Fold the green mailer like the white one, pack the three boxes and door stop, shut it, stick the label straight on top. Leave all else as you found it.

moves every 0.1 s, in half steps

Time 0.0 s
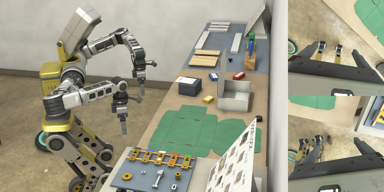C528 R461720592500600500511500401110e399666555 L481722689500600500512500401110e456662757

hold
R500494500 L500494500
R500480500e500482500 L500480500e500482500
R500464500e500464500 L500464500e500464500
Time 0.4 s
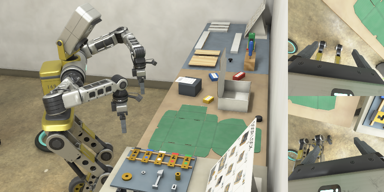C528 R461718592500600500511500401110e399664555 L481720689500600500511500401110e456660757

R500456500e500456500 L500456500e500456500
R500458500e500458500 L500458500e500458500
R500466500e500460500 L500466500e500462500
R500482500e500474500 L500482500e500476500
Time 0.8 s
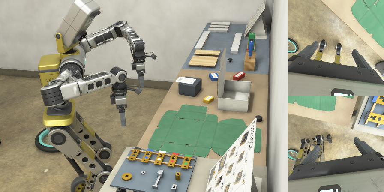C528 R461709592500600500511500401110e399655555 L481711689500600500512500401110e456651757

hold
hold
hold
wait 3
R503498503502500499500
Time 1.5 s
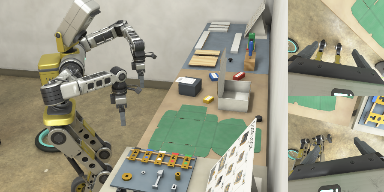C528 R461708592500600500511500401110e399654555 L481710689500600500511500401110e456650757

R504498507503500497500
R505498509506502498500e503514497
R508498512506502498500e506522495
R512498516507500496500e509524495 L500500500
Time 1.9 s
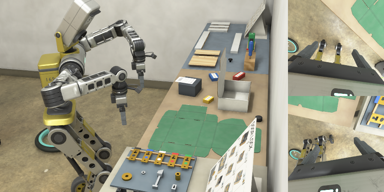C528 R462708594502600503510503401110e399657555 L481710689500600500512500401110e456650757

R513496521510500496500e510522496
R515492524512500495500e513526497
R519492528510500494500e519526497
R520488533512500492500e523526499
